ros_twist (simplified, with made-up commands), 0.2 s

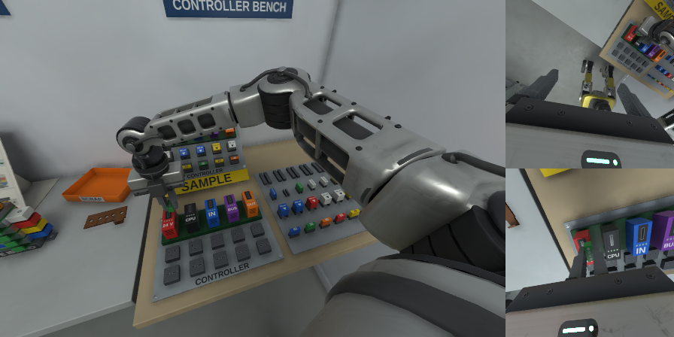R 499 -55 95, 0 0 -100, -31 -95 0, 13. L 365 174 472, 0 0 -100, 0 -100 0, 110. Base. Head -36 38. Camera 110 -50 474, 64 -46 -62, -58 -81 0

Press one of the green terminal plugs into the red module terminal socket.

right_twist: {linear: {x: 0.015, y: 0.048, z: -0.022}, angular: {x: 0.00, y: 0.00, z: 0.00}}
right_gripper: {position: 0.000}
left_twist: {linear: {x: 0.000, y: 0.000, z: 0.000}, angular: {x: 0.00, y: 0.00, z: 0.00}}
left_gripper: {position: 0.110}
cmd_vel: {linear: {x: 0.000, y: 0.000}, angular: {z: 0.00}}
head: {pan: 0.00, tilt: 0.00}
